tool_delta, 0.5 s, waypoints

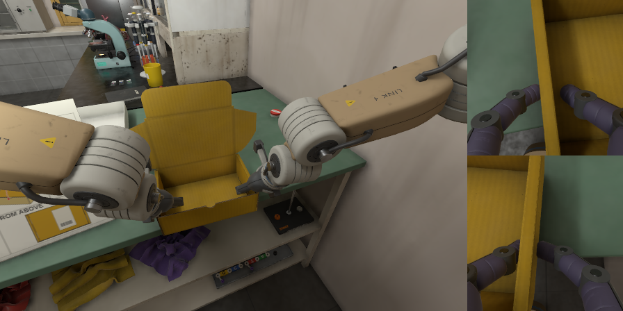R 56 421 397, -18 82 54, 94 -1 33, 4, tips 0 -23 145, 0 -3 144. L -179 419 330, -13 82 55, 97 1 22, 15, tips 0 22 145, 0 -9 149. Base. Head -12 38. Camera 462, 0 62 79, 100 0 0

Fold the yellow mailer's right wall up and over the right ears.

R501497500502500500496t500500499i500497499 L503502496499500500520t500502501i500484497 B500500500
